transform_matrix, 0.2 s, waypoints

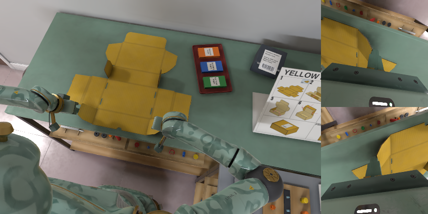R 431 -188 44, 26 20 -95, 2 98 21, 0. L 430 183 43, 25 -20 -95, 0 98 -20, 0. Base. Camera 145 -229 903, 40 8 -92, 20 -98 0
right matrix: -0.967 0.016 0.256 0.431 0.070 0.977 0.202 -0.188 -0.247 0.213 -0.945 0.044; gripper: 0.000
left matrix: -0.967 -0.002 0.255 0.430 -0.054 0.979 -0.196 0.183 -0.249 -0.204 -0.947 0.043; gripper: 0.000
base: 0.000 0.000 0.000

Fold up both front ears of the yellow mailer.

right matrix: -0.967 0.017 0.256 0.431 0.077 0.970 0.229 -0.164 -0.244 0.242 -0.939 0.060
left matrix: -0.966 -0.001 0.259 0.430 -0.061 0.972 -0.226 0.158 -0.251 -0.234 -0.939 0.059
base: 0.000 0.000 -0.001
